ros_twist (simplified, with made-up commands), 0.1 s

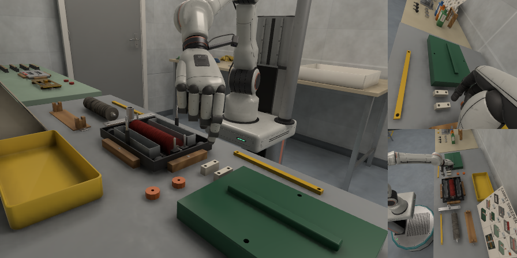R 567 269 915, -2 -1 -100, 56 83 -2, 46, tips 22 20 176, 22 113 177, 9 62 106, -14 57 94, -30 55 85. Camera 1016 686 1145, -65 -67 -35, -73 68 4

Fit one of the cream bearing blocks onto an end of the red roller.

twist: {linear: {x: 0.021, y: 0.057, z: -0.011}, angular: {x: 0.02, y: -0.02, z: -0.72}}
gripper: {position: 0.037}
thumb: {thumb_x: 0.001, thumb_y: 0.026, thumb_z: -0.040}
index: {index_x: -0.009, index_y: 0.016, index_z: 0.036}
middle: {middle_x: 0.000, middle_y: 0.000, middle_z: 0.000}
ring: {ring_x: 0.000, ring_y: 0.000, ring_z: 0.000}
little: {little_x: 0.000, little_y: 0.000, little_z: 0.000}
